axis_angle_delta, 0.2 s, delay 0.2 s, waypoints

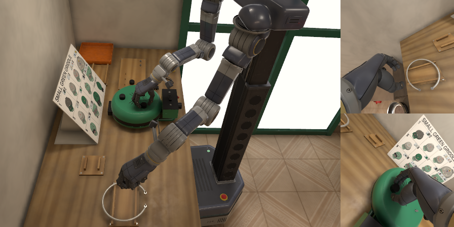R 412 27 122, -1 0 -100, 99 12 -1, 31, tips 14 23 124, 23 70 125, 7 70 125, -10 41 66, -21 39 59. L 500 503 208, 0 0 -100, -99 -16 0, 42, tips 15 -18 124, 23 -75 126, 6 -75 125, -10 -40 66, -21 -39 60. Base. Camera 548 1085 1092, -18 -70 -69, -98 17 8

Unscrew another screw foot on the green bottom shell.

right position: 0.1 0.1 0.1; rotation: 0.00 0.00 -1.00 49.5; gripper: 3.2; thumb: -0.1 0.0 0.0; index: 0.1 0.0 0.0; middle: -0.1 0.0 0.0; ring: 0.0 0.0 -0.1; little: 0.0 0.0 0.0
left position: 0.0 0.0 0.0; rotation: 0.46 -0.26 -0.85 0.5; gripper: 4.2; thumb: 0.0 0.0 0.0; index: 0.0 0.0 0.0; middle: 0.0 0.0 0.0; ring: 0.0 0.0 0.0; little: 0.0 0.0 -0.1
base: 0.0 0.0 0.0
